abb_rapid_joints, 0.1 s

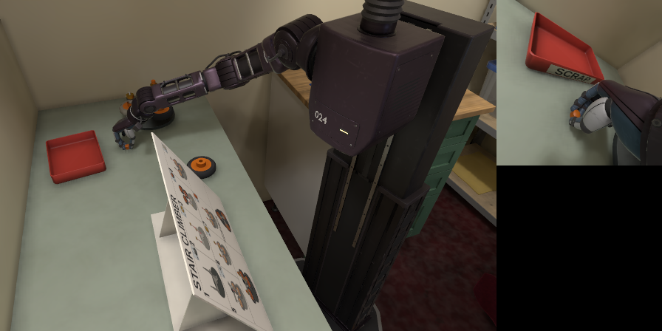R joints -10 55 10 67 38 -43 35, 359 -611 12, 0 0 -100, 66 -75 0, 7, tips 12 28 104, 20 47 106, 5 47 105, -8 36 47, -18 35 43. Torso joints 752. Base. Camera 629 372 746, -47 -60 -65, -80 61 2
MoveAbsJ [-9.8,55.4,9.6,67.4,37.6,-43.0,35.0], vmax, fine, tool0;
g_MoveTo 7.2;
Set_thumb [12.2,27.6,104.4];
Set_index [20.1,47.3,105.6];
Set_middle [4.7,47.3,105.5];
Set_ring [-8.1,35.7,47.0];
Set_little [-18.2,34.9,42.9];
Set_torso [752.5];
Set_base [0.0,0.0,0.0];

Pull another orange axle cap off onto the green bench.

MoveAbsJ [-9.7,55.4,9.4,67.1,37.9,-42.9,34.7], vmax, fine, tool0;
g_MoveTo 11.9;
Set_thumb [12.1,24.6,104.3];
Set_index [20.0,50.9,105.6];
Set_middle [4.7,50.9,105.5];
Set_ring [-8.1,35.8,46.7];
Set_little [-17.9,35.0,42.9];
Set_base [0.1,0.0,0.0];
